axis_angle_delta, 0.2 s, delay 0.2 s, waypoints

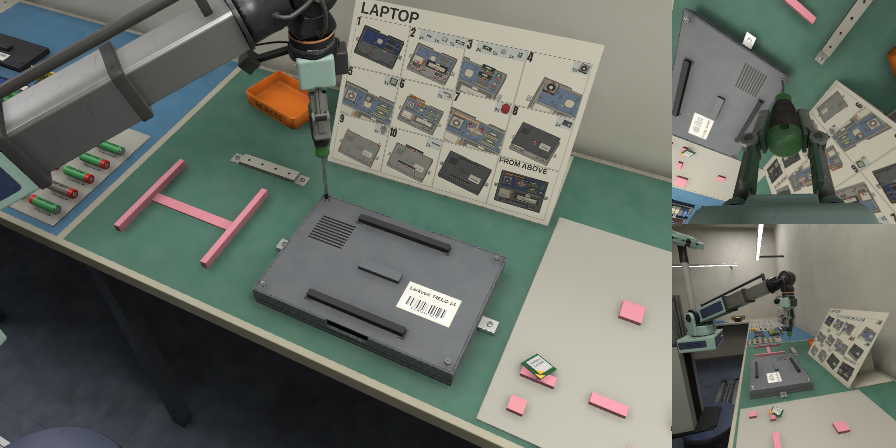R 602 -435 201, 0 0 -100, 82 57 0, 31. Base. Camera -59 -847 820, 58 35 -74, 46 -88 -6

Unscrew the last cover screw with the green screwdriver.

position: -0.2 0.3 -0.1; rotation: 0.00 0.00 1.00 67.6; gripper: 2.2
base: 0.0 -0.1 0.0
